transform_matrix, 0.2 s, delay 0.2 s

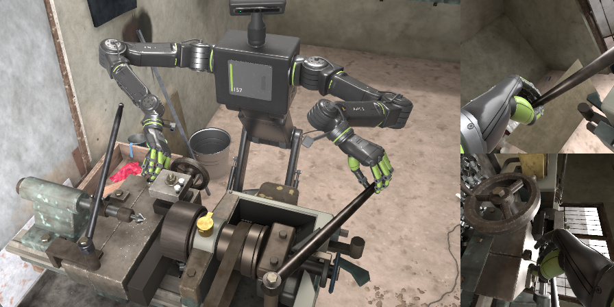R 576 -164 1081, 76 -20 -62, 36 92 14, 19, tips 15 26 125, 21 78 126, 5 42 112, -12 92 122, -27 91 109. L 515 464 1169, 18 39 -90, -39 -81 -43, 14, tips 16 -37 122, 21 -65 126, 3 -66 126, -12 -66 122, -28 -59 109. Camera 1326 412 1940, -70 -29 -66, -35 94 -4
right matrix: -0.544 0.357 0.760 0.576 0.326 0.924 -0.201 -0.164 -0.773 0.139 -0.619 1.081; gripper: 0.019; thumb: 0.015 0.026 0.125; index: 0.021 0.078 0.126; middle: 0.005 0.042 0.112; ring: -0.012 0.092 0.122; little: -0.027 0.091 0.109
left matrix: 0.902 -0.389 0.185 0.515 -0.431 -0.813 0.392 0.464 -0.003 -0.433 -0.901 1.169; gripper: 0.014; thumb: 0.016 -0.037 0.122; index: 0.021 -0.065 0.126; middle: 0.003 -0.066 0.126; ring: -0.012 -0.066 0.122; little: -0.028 -0.059 0.109

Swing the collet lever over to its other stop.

right matrix: -0.543 0.356 0.760 0.576 0.326 0.924 -0.200 -0.166 -0.774 0.139 -0.618 1.076; middle: 0.005 0.041 0.112; ring: -0.013 0.091 0.122; little: -0.027 0.092 0.108
left matrix: 0.897 -0.399 0.189 0.513 -0.441 -0.812 0.383 0.463 0.001 -0.427 -0.904 1.167; thumb: 0.016 -0.035 0.122; index: 0.021 -0.066 0.126; middle: 0.003 -0.067 0.127; ring: -0.012 -0.068 0.121; little: -0.028 -0.061 0.109
